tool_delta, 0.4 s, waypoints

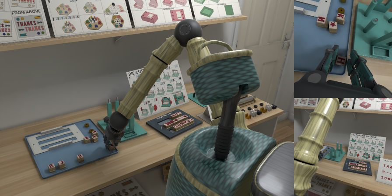R -159 868 1213, -24 85 48, 90 0 44, 36. Camera 914, 1 45 89, 100 -3 0

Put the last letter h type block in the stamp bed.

R500499499500500500464
